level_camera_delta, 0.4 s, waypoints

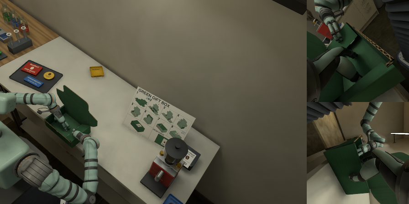R -200 1397 797, -4 84 54, -85 -31 43, 37, tips 12 15 105, 17 65 105, 3 63 105. L -326 1444 880, 2 100 -1, -82 2 57, 81, tips 13 11 103, 18 -89 104, 1 -94 105. Base. Camera 2316, 15 77 62, 98 -19 0

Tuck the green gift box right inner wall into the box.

R501503501499500500497t500501500i501495500m500500501 L500510500500500501494t502495501i500500500m501506502 B500501500
